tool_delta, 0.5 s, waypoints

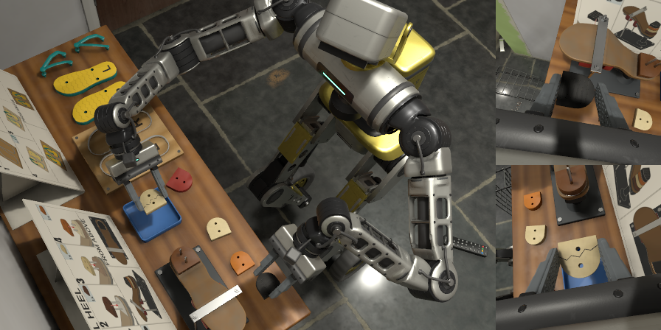R -161 1276 609, 38 73 -57, -83 0 -55, 52. L 98 1224 401, -55 74 -37, -56 0 83, 47. Camera 1405, 4 88 48, 100 -5 0

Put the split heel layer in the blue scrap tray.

R439499549500500501490 L500500500500500500490
